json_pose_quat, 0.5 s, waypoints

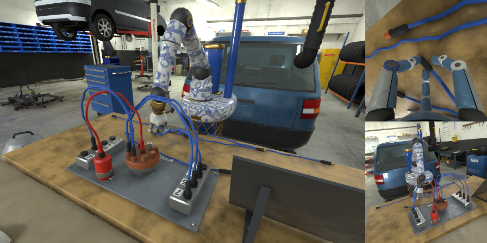R 353 -134 18, -30 -23 -92, 74 56 -38, 26, tips 0 -22 146, 18 10 146, -18 10 146. Base. Camera 1044 317 432, -84 -37 -39, -42 91 3
{"arm": {"position": [0.353, -0.134, 0.018], "rotation": [0.084, -0.438, -0.878, 0.175], "gripper": 0.026, "thumb": [0.000, -0.022, 0.146], "index": [0.018, 0.010, 0.146], "middle": [-0.018, 0.010, 0.146]}, "base": [0.000, 0.000, 0.000]}

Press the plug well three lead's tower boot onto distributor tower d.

{"arm": {"position": [0.353, -0.134, 0.019], "rotation": [0.085, -0.438, -0.878, 0.175], "gripper": 0.028, "thumb": [0.000, -0.021, 0.147], "index": [0.019, 0.011, 0.147], "middle": [-0.019, 0.010, 0.147]}}
